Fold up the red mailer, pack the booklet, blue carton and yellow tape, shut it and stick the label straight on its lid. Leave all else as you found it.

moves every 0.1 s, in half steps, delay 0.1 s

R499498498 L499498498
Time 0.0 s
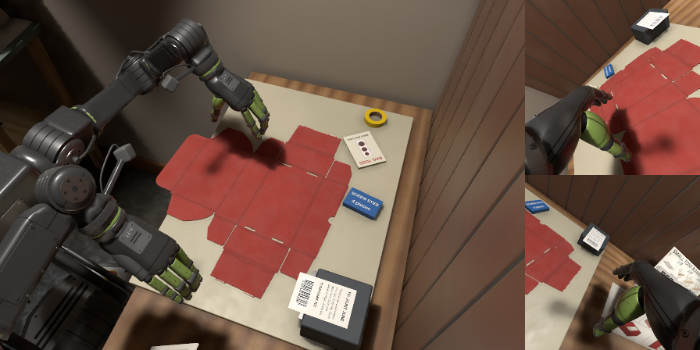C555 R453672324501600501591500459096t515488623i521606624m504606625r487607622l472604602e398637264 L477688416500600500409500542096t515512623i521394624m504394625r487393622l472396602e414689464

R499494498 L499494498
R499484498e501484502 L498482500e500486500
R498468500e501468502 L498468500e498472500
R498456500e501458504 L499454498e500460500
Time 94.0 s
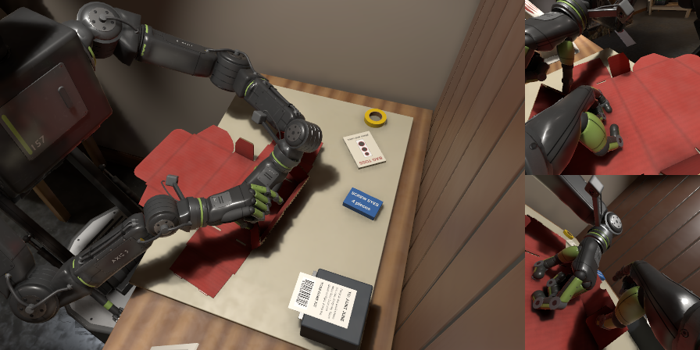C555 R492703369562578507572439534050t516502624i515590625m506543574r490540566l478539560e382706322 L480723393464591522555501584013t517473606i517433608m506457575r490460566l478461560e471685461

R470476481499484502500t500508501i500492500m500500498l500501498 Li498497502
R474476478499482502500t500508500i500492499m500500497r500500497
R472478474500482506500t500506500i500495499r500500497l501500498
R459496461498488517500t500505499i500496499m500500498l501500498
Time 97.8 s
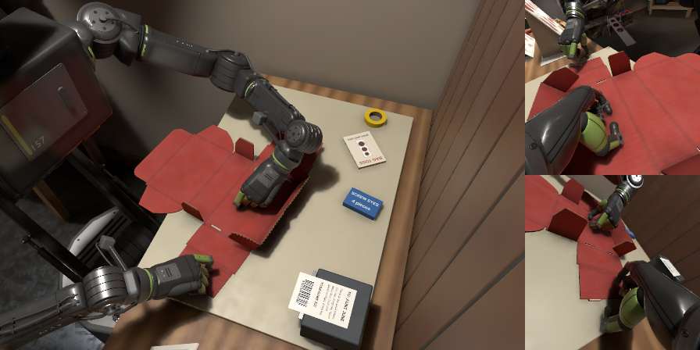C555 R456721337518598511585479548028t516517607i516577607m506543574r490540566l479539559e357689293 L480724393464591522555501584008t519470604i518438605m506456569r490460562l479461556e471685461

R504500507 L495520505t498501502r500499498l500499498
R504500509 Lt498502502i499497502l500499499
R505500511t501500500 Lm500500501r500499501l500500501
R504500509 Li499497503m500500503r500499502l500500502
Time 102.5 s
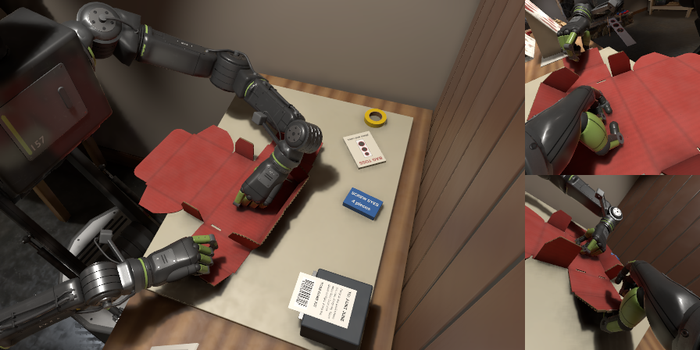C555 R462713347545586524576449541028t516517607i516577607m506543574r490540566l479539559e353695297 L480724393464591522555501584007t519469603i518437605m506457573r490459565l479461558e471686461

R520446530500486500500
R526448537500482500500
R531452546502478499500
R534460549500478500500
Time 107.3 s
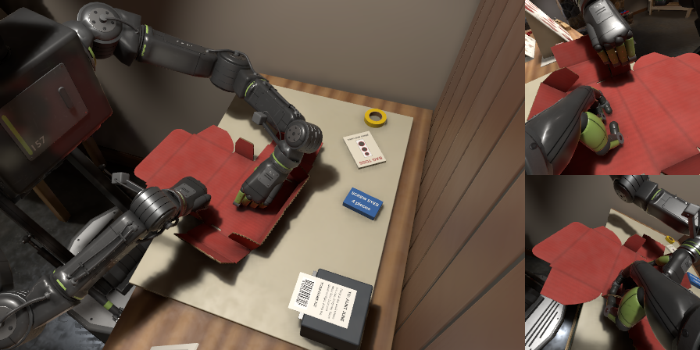C555 R447714380483598512554499584000t518534607i520549607m507544568r490542564l479540555e388682304 L480724393464591522555501584007t519469603i518437605m506457573r490459565l479461558e471686461

R501498498
R505496495i503484488m500500497r500500497l500501498
R512492491
R517488487
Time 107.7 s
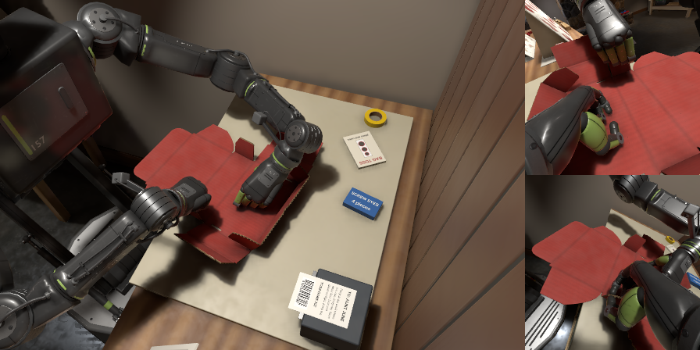C555 R447714379483598512553499585000t518534607i520548607m507544565r490543562l479540553e389682304 L480724393464591522555501584007t519469603i518437605m506457573r490459565l479461558e471686461

R525488483m500501498r500501497l500501498
R528490480
R531492475
R534496470i503484487r500500498
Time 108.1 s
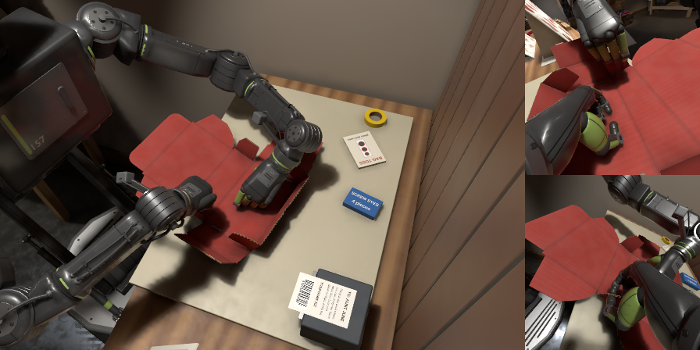C555 R451711378483598512553498585000t519535606i520549607m507545563r490544558l478542551e390680304 L480724393464591522554501584007t519469603i518437605m506457573r490459565l479461558e471686461

R535502470
R535508470
R534516472
R532520473
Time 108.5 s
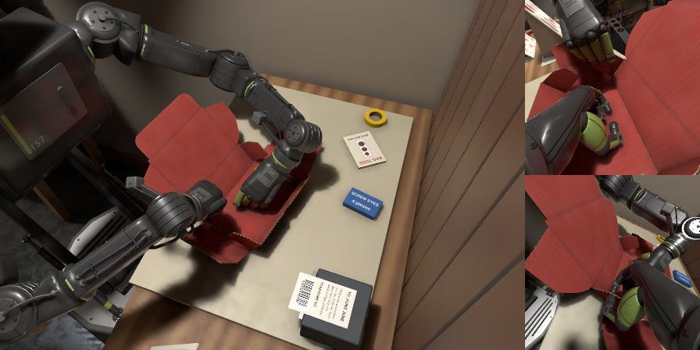C555 R457709374484598513554498584000t519535606i520549607m507545563r490544557l478542551e393678305 L480724393464591522554501584007t519469603i518437605m506457573r490459565l479461558e471686461

R528526474
R525530477
R518532481
R512532484e503500503
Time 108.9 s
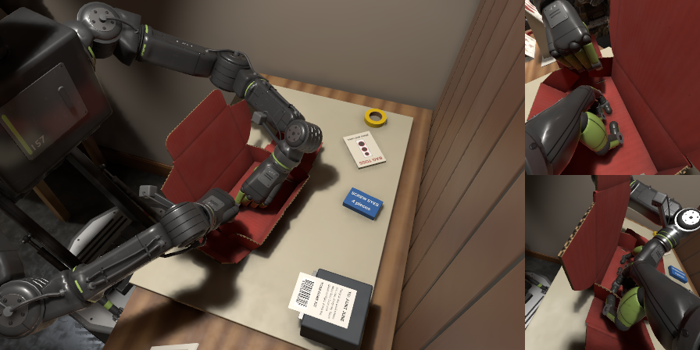C555 R464711370484598512554498584000t520535606i520549606m507545563r490544557l478542551e395678308 L480724393464591522554501584007t519469603i518437605m506457573r490459565l479461558e471686461

R505530488e501502502
R497528495
R491524498
hold
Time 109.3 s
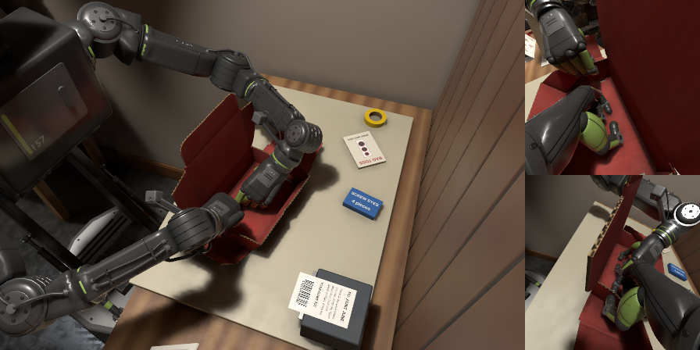C555 R466713369484598512555498584000t520535606i520549606m507545563r490544557l478542551e396677308 L480724393464591522555501584007t519469603i518437605m506457573r490459565l479461558e471686461

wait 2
R491520498
R491518498
hold
R491516498
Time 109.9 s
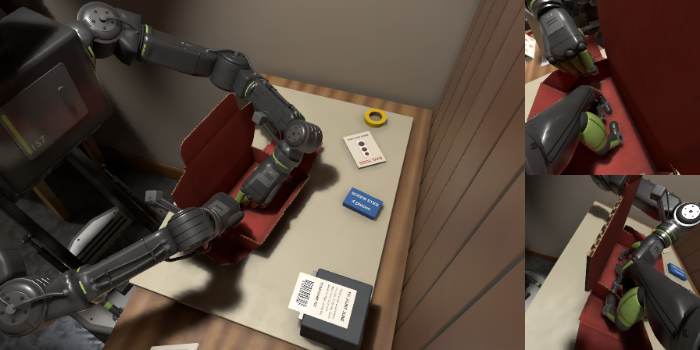C555 R466713369484598512555498584000t520535606i520549606m507545563r490544557l478542551e396677308 L480724393464591522555501584007t519469603i518437605m506457573r490459565l479461558e471686461

hold
hold
hold
L514470505498500499500t498505503i499496503
L528442513491500496500t498507503i499494503r500500501l500500501
